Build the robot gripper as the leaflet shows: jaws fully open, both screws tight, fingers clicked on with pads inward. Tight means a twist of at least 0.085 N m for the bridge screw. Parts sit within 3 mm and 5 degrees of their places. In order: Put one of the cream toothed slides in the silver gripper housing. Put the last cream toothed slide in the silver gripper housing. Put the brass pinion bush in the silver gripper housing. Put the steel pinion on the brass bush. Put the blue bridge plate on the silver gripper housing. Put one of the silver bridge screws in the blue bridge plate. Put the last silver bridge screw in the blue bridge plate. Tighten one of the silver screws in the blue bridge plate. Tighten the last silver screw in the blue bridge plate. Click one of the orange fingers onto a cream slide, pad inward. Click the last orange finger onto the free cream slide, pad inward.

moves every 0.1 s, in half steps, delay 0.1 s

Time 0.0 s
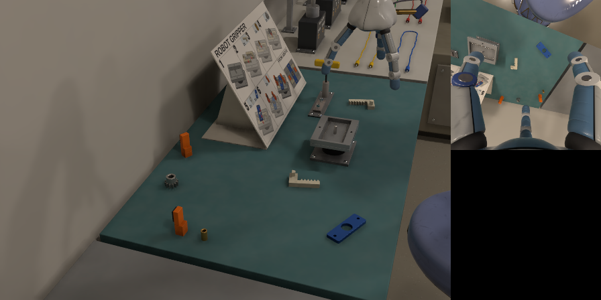C533 R568619507499600500446499416142t500418647i571541647m429541647e643568476

hold
R496494504t500506500i495497500m505497500
R487486510t500512500i490494500m510494500
R476484516500502500500t500511500i490494500m510494500
R468488521500504500500t500509499i491495499m509495499
R456492530500504500500t500506500i491495500m509495500
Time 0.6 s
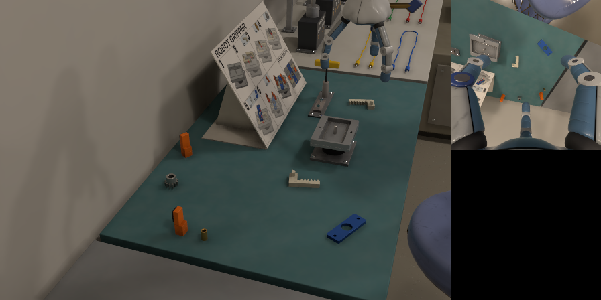C533 R564616510500600500445500416122t500431647i559534647m441534647e637568479

R446494537500504500500t500505500i490495500m510495500
R439500541500504500500t500506500i490494500m510494500
R435504546501504501500t500507500i490494500m510494500
R437510544501506501500t500508500i490494500m510494500
R439516541t500508500i490494500m510494500
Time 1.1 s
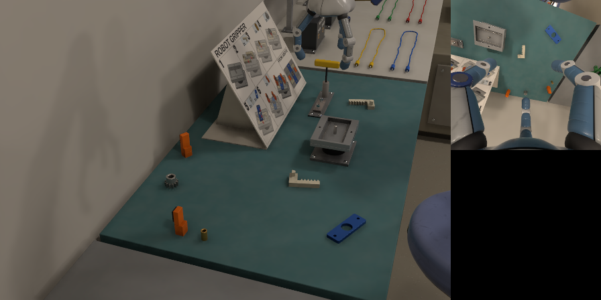C533 R547616521500600499442500419093t500441647i545526647m455526647e618571486

R446530537501504501500t500508500i490494500m510494500
R455548531501504501500t500508500i490494500m510494500
R469560523t500509500i489494500m511494500
R480570514501502501500t500510500i489494500m511494500
R492574506t500512500i489494500m511494500
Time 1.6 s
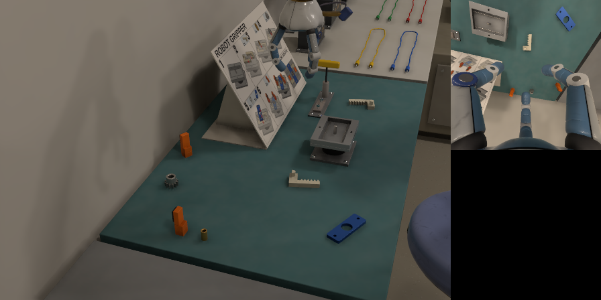C533 R536630529500600500439500420061t500454647i530517647m470517647e607575491

R499576501t500512500i489494500m511494500
R500578500t500512500i490494500m510494500
R500580500t500513500i495497500m505497500
R501578499t500513500i496498500m504498500
R501578499t500504500i497498499m503498499
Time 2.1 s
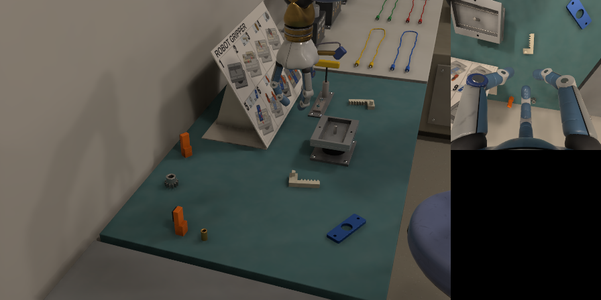C533 R536652529500600500439500421030t500473647i519511647m481511647e606576492

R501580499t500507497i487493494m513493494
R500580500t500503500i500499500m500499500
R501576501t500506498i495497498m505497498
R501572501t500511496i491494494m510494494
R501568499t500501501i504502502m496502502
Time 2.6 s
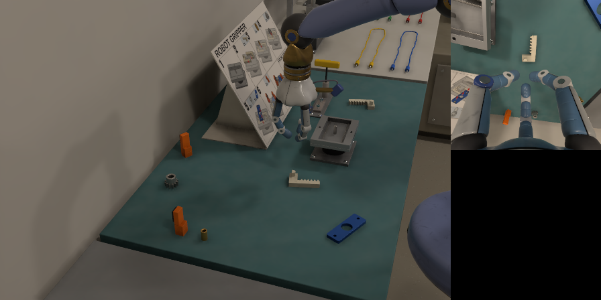C533 R536674529500600500439500421012t500482644i511506644m490506644e601579494

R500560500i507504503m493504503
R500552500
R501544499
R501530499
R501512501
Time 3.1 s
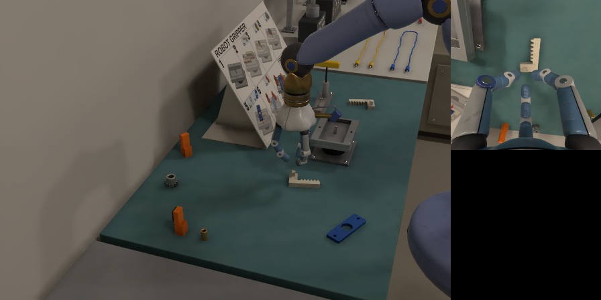C533 R536687529500600500439500421023t500480647i517510647m483510647e596582496

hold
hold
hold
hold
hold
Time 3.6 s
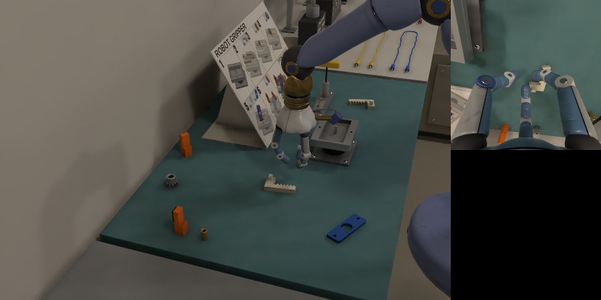C533 R536688529500600500439500421023t500480647i517510647m483510647e596582496

hold
hold
R482494496500502500500e487506493
R463488492500506500500
R445486488500508500500
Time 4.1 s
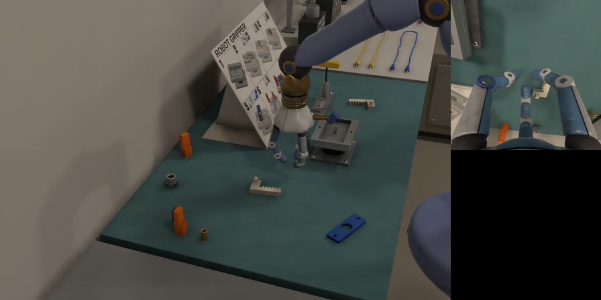C533 R532686528500600500437500422023t500480647i517510647m483510647e594583495

R431482485500510500500
R426486483500512500500
R431492485500512500500
R455510489499508501500
R482524496
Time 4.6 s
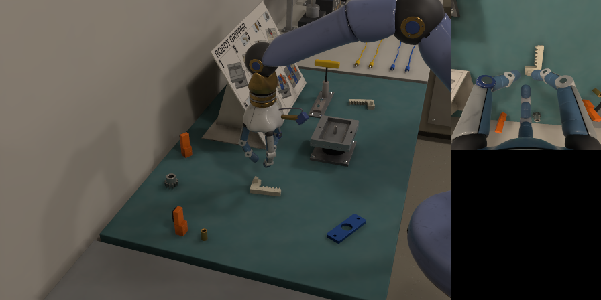C533 R515684525501600500430500428023t500480647i517510647m483510647e583591495

R497518500
R500506500
hold
hold
R494512497501498501500
R487526496501496501500
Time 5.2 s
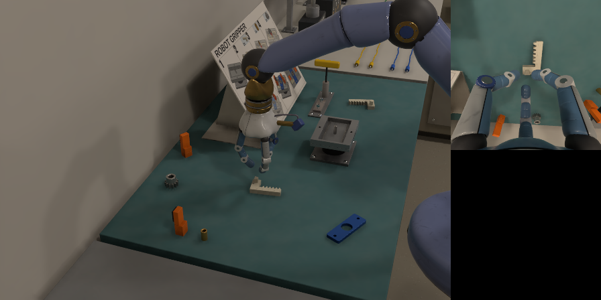C533 R514687525500600499430500428023t500480647i517510647m483510647e582593495

R492534497
R497534500
R500530500
R500520500
R500510500
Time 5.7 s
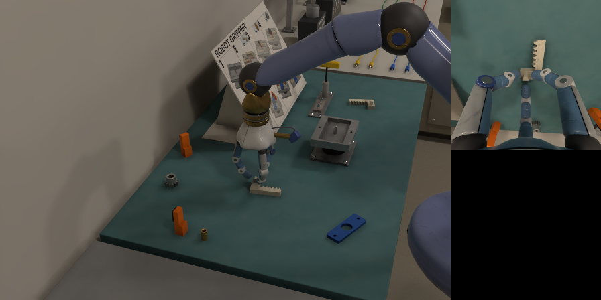C533 R512696524500600500431500427023t500480647i517510647m483510647e579596496

hold
hold
hold
Rt500506500i496498500m504498500
hold
Rt500506500i495498500m505498500
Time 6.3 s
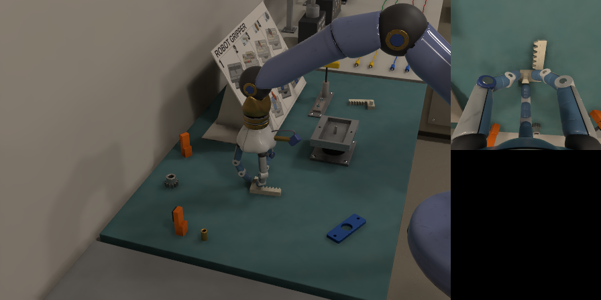C533 R512696524499600500431500427017t500484647i515509647m485509647e579596496

Rt500506500i495497500m505497500
Rt500506500i496497500m505497500
Rt500506500i495497500m505497500
Rt500501500i497498500m501499500
Rt500507496i492495495m508495495
Rt500513492i485491489m516491489
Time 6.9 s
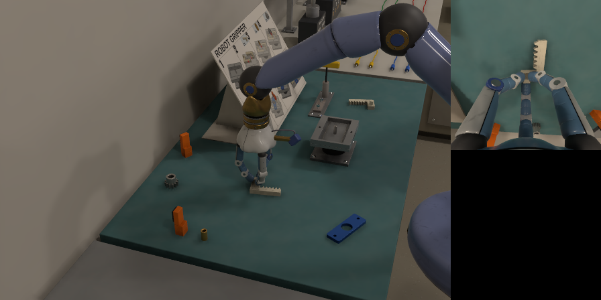C533 R512696524499600500431500427008t500490648i511506648m489507648e579596496

Rt500515491i482490487m518489487
Rt500511494i486492491m514492491
hold
hold
R500482500
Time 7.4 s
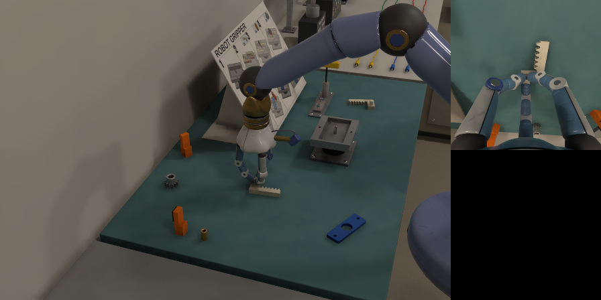C533 R512696524499600500431500427005t500491646i510506646m490506646e579596496

R500462500
R501440501
R506424506501506499500
R530422524501526499500t500512494i485491491m515492491
R557432545499548499500t500513492i483490489m517490489
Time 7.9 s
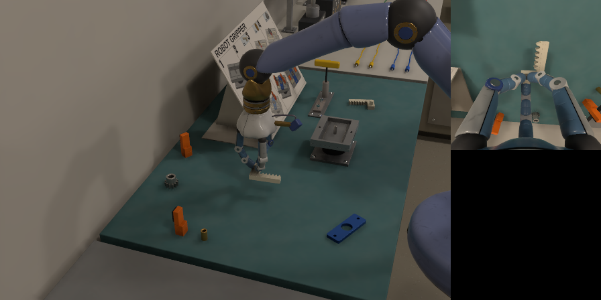C533 R514682525500600501428500430005t500491646i510506646m490506646e585590495

R578458563497564500500t500515491i481489487m519489487
R589482575500574500500e540472503
R592496574499576499500
R592498575499578499500m520489487
R592500577500578497500
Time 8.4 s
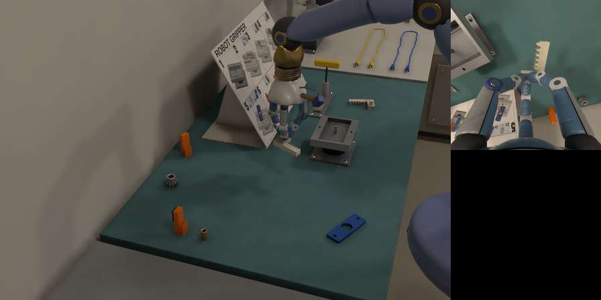C533 R536675543499600499401499487004t500492646i510506646m490506646e596582497

R594500576500578497500
R594500576501578499500
R592498575501576499500
R581500566499568499500
R565504553499556499500
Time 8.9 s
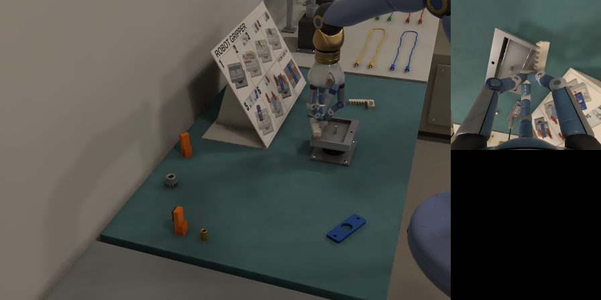C533 R561675564500600499418500557004t500492646i510506646m491506646e602581502

R544512535501538499500
R524516518501518499500
R510512507501508499500i480488486
hold
R500500500
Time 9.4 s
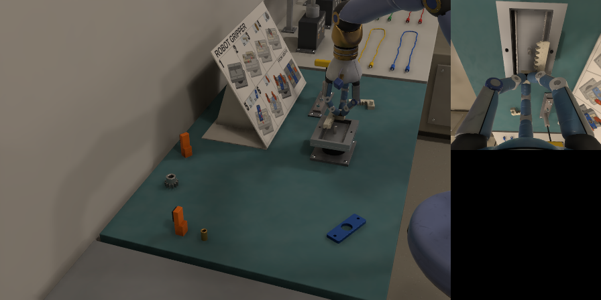C533 R570678571500600499435501576004t500492646i510506646m491506646e601582504

Rt500510495i486491491m514493492
hold
R499500501501496504500
R497500503503494506500
R499502501
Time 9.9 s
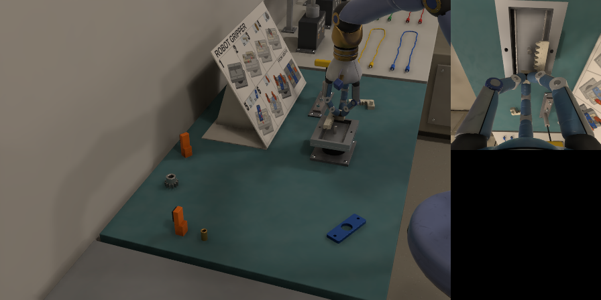C533 R570678571498600500433499575005t500491646i510506646m490506646e602581504

R499504501
R499506501
R500508500
R500510500
R500510500
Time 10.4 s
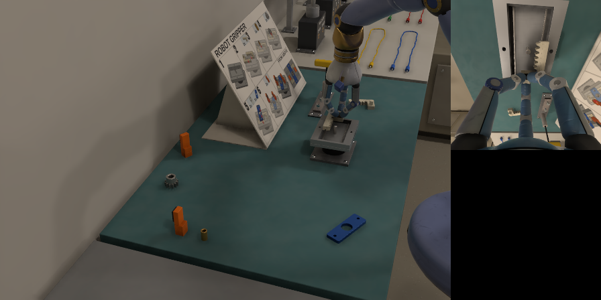C533 R569679571498600500433498574005t500491646i510506646m490506646e602582505

R500508500
R500508500
R499510501
R499508501
R500506500
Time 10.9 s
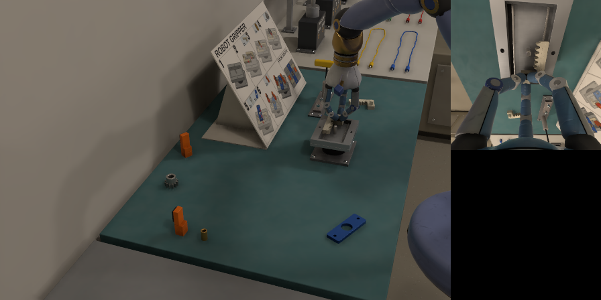C533 R569682571498600500433498574005t500491646i510506646m490506646e601583506

R500506500
hold
R500500500t500512494i484491490m516492491
Rt500513493i483490489m517491489
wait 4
Rt500512494i484491490m515492491
Rt500505497i493496496m507496496
Rt500499500i501500500m499500500
R500500500t500499500
Rt500498500i501501500m499501500
Rt500498500i502501500m499501500
Rt500496500i503502500m497502500
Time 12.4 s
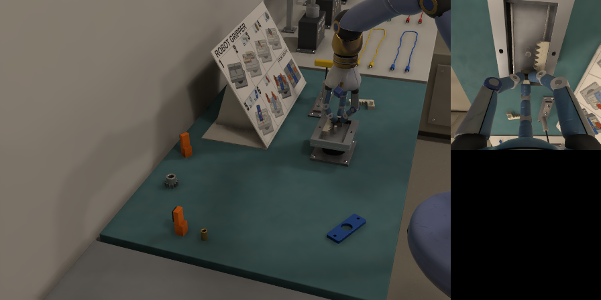C533 R569683571498600500433498574010t500488647i512507647m488507647e601583506

Rt500492500i507504500m493505500
Ri505503500m491505500
Ri503502500m492505500
Rt500498500
R500498500m501500500
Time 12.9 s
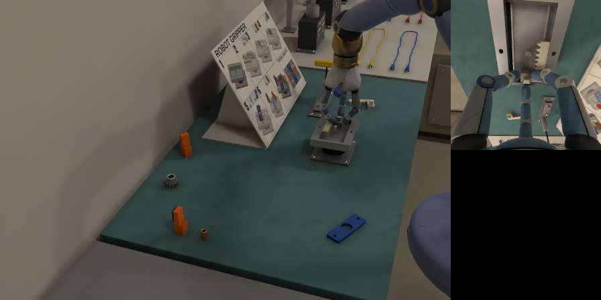C533 R569683571498600500433498574026t500481647i517510647m480512646e601583506

R500496500m503498500
R501482501
R504464504500504500500
R520460528500524500500
R541468561500550500500
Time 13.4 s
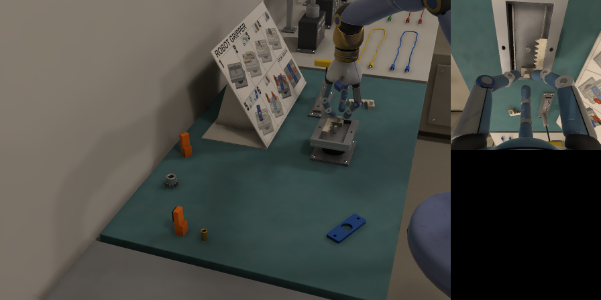C533 R571677574498600501439498579024t500480647i517510647m483510646e602582506

R557482587499570499500
R563492596499578499500
R566498599500580500500
R568500599500582500500
R568502599501582499500
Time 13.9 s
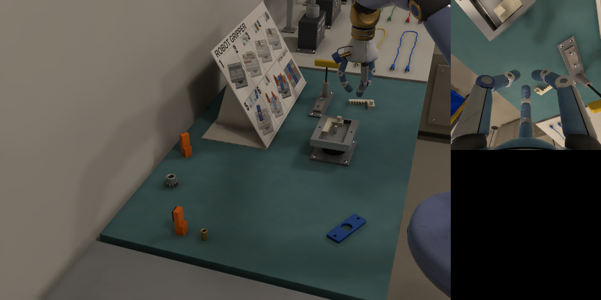C533 R588674599499600499507501600024t500480647i517510647m483510646e600592522

R564506597501580499500
R557524585503570500500
R546550568503556500500
R526558539503534500500
R509554514
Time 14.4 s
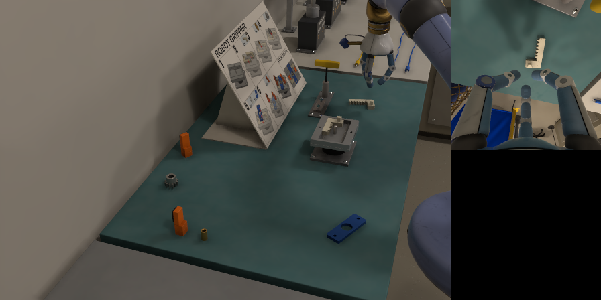C533 R602683619500600499560501580024t500480647i517510647m483510646e603608539

R501536501
R500514500
hold
hold
R497512500
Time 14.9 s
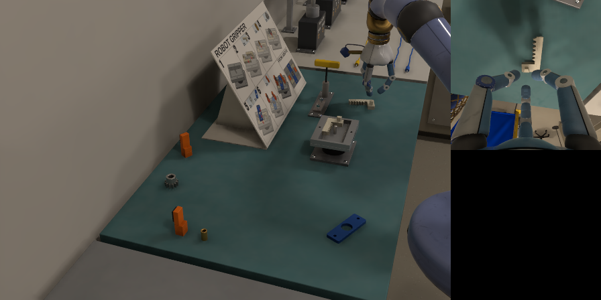C533 R602688620500600500560500580024t500480647i517510647m483510646e603609540

R496526501
R497534503499500499500
R499532501e489520506
R500526500
R500518500
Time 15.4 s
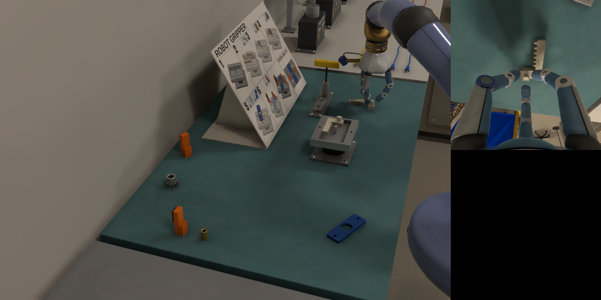C533 R601695620500600499561500580024t500480647i517510647m483510646e601613541

R500510500
hold
hold
hold
R501498499t500503500i498499500m502499500
Rt500505500i496497500m504498500
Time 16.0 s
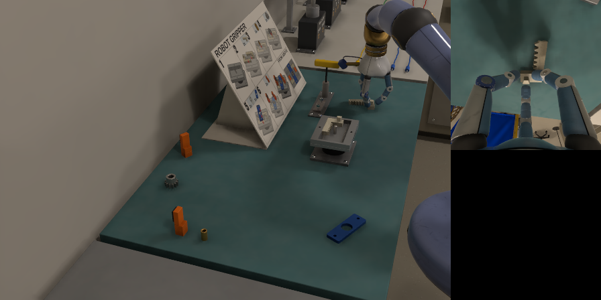C533 R601697620500600500560500580023t500481647i517510647m483510646e601614542

Rt500505500
Rt500505500i496497500m504498500
Rt500505500i495498500m504498500
Rt500505500i495498500m504498500
Rt500505500i495498500m504498500
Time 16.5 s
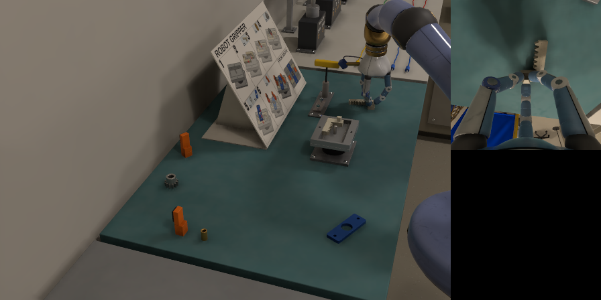C533 R601697620500600500560500580009t500489647i511507647m488507646e601613542

Ri499499500m504497500
Rt500506497i492495495m507496496
Rt500511493i485491490m514492491
Rt500516490i479488485m519488486
Rm519489487
R500496500
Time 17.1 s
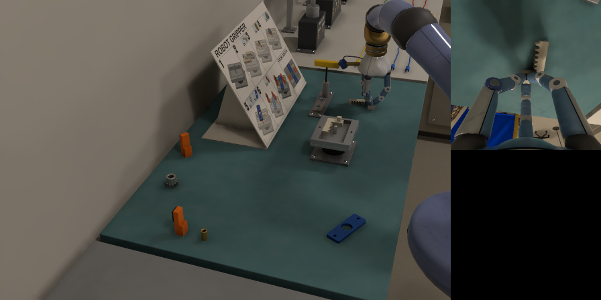C533 R601697620500600500560500580005t500491646i509506646m490506646e601614542

R500480500
R500458500
R500432500
R497412497500494500500
R490406482500468500500
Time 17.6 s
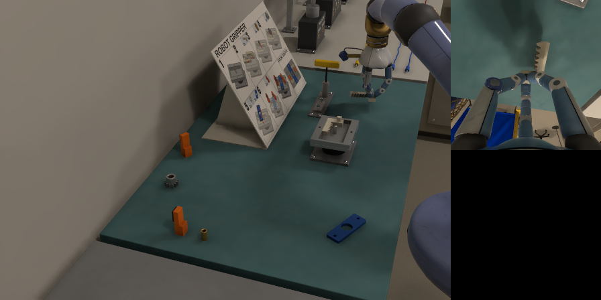C533 R601685620500600500560500580004t500491646i509506646m490506646e603608539

R480414466500438500500
R476442456497420500500
R473470453497410500500
R470488451497408500500
R471494449497408500500
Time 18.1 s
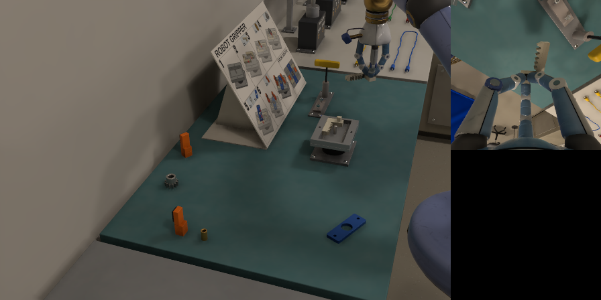C533 R595669610500600500498500600004t500491646i509506646m490506646e604595528

R470498451499408501500e503470463
R470500451499408501500
R470498451497408500500
R473498451497408500500
R473500451499410501500
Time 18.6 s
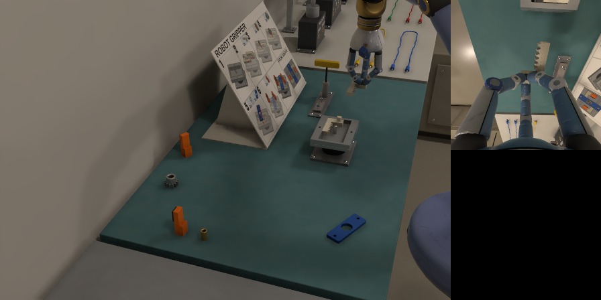C533 R587669596499600500421499562004t500491646i509506646m490506646e607586519

R471500449499408501500m519491487
R470498451499408501500
R471498452499410501500
R473500451500408500500
R471500449500408500500
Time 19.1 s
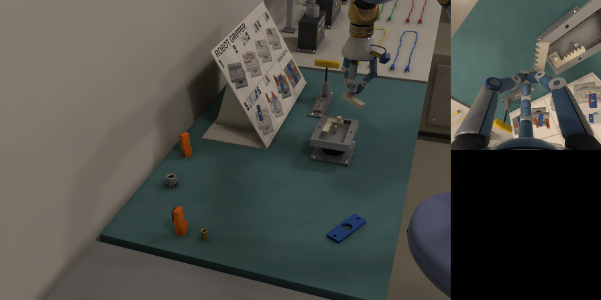C533 R579669582499600499402498480004t500491646i509506646m490506646e612580511

R470500451499408501500
R471500452499410501500
R473498451499408501500
R471498449499408501500
R470500451500408500500
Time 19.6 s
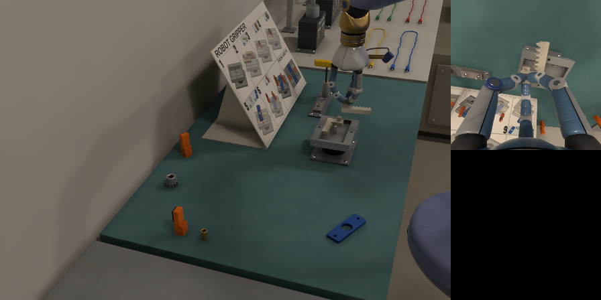C533 R572669568499600499453498412004t500491646i509506646m490506646e615577506

R471500452500408500500
R471500452499410501500
R473504451499410501500
R471514452500410503500e497496486
R474522455500418503500
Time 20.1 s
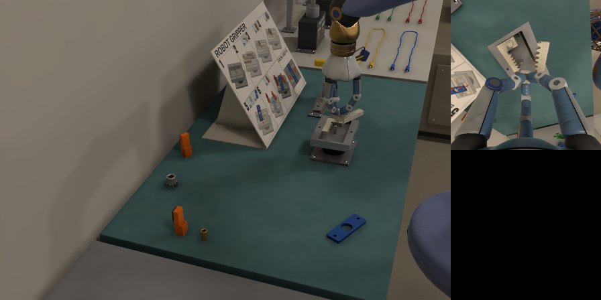C533 R564670555499600499538499407004t500491646i509506646m490506646e616575502

R484530470499450501500
R496534490499482501500
R500524500
hold
hold
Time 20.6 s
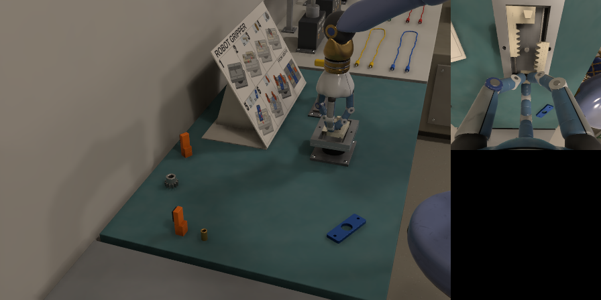C533 R561677550499600498565499424004t500491646i509506646m490506646e615576503

hold
R500500500503498497500
R499502501507494493500
R497504500506494491500
R497506500
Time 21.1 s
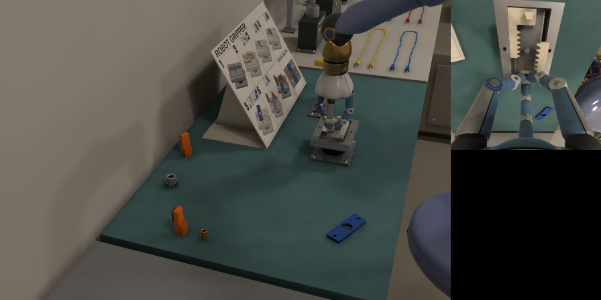C533 R560677550503600501567499426004t500491646i509506646m490506646e613576503

R500508500
R501510501
R501510501
R500510500
R501508499
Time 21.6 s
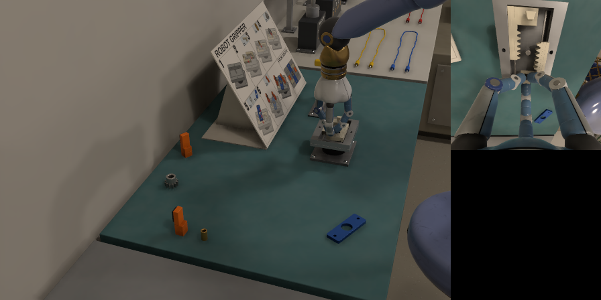C533 R560680550503600501567499426004t500491646i509506646m490506646e612577504

R501508499
R501510499
R500510497
R499508499t500514492i481488487m519492488
R500506500
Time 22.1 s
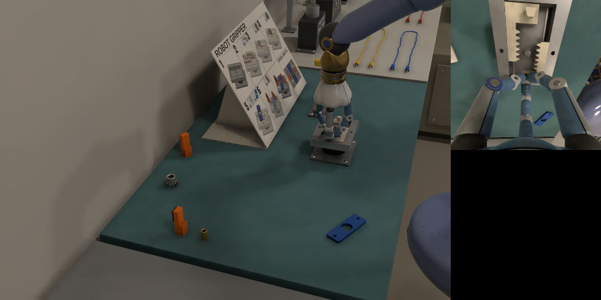C533 R560683550503600501567499426004t500491646i509505646m491506646e611578505

hold
R500500500
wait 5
Rt500511494i484490490m515493491
Rt500504498i494496497m506497497
Rt500499500i501500500m499500500
R500500500t500499500i501501500m499501500
Rt500498500i501501500m499501500
Rt500498500i502501500m499501500
Rt500494500i504502500m496503500
Rt500491500i507504499m491505500
